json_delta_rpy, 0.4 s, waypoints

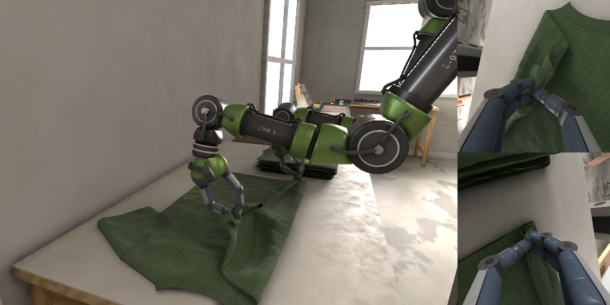R 449 -243 51, -53 0 -85, -81 29 51, 0, tips 0 -11 144, 12 1 146, -12 3 146. L 533 252 109, -54 -2 -84, 79 34 -51, 0, tips 0 5 145, 12 -8 146, -12 -6 146. Base. Camera 325 848 431, 34 -90 -27, -94 -35 2

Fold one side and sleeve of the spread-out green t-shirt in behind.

{"right": {"position": {"x": 11.0, "y": -0.1, "z": -11.1}, "rotation": {"roll": 0.1, "pitch": 4.7, "yaw": 0.0}, "thumb": {"thumb_x": 0.0, "thumb_y": 30.2, "thumb_z": -19.1}, "index": {"index_x": 0.0, "index_y": -24.6, "index_z": -15.6}, "middle": {"middle_x": 0.0, "middle_y": -23.8, "middle_z": -14.8}}, "left": {"position": {"x": 33.8, "y": 0.7, "z": -43.9}, "rotation": {"roll": -0.5, "pitch": 4.3, "yaw": -1.7}, "thumb": {"thumb_x": 0.0, "thumb_y": -31.7, "thumb_z": -22.7}, "index": {"index_x": 0.0, "index_y": 26.1, "index_z": -14.3}, "middle": {"middle_x": 0.0, "middle_y": 24.9, "middle_z": -14.3}}, "base": {"forward": 0.2, "left": 0.2, "turn_left": 0.0}}
